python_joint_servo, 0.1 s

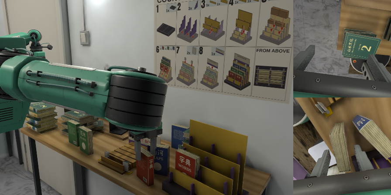R joints 80 82 -96 125 80 -78 -32, 414 -405 884, -1 0 -100, 97 -24 -1, 50. L joints 130 85 -114 114 -81 103 -151, 442 490 1096, 1 0 -100, 0 -100 0, 110. Torso joints 628. Base. Camera -147 -945 1283, 70 67 -24, 69 -73 -1
right.servo_j([1.389, 1.435, -1.671, 2.184, 1.396, -1.360, -0.561])
right.gripper.move(0.050)
left.servo_j([2.268, 1.488, -1.991, 1.986, -1.412, 1.790, -2.637])
left.gripper.move(0.110)
torso.move(0.628)
base.move(0.000, 0.000, 0.000)

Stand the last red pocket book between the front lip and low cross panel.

right.servo_j([1.388, 1.435, -1.671, 2.183, 1.396, -1.360, -0.562])
right.gripper.move(0.018)
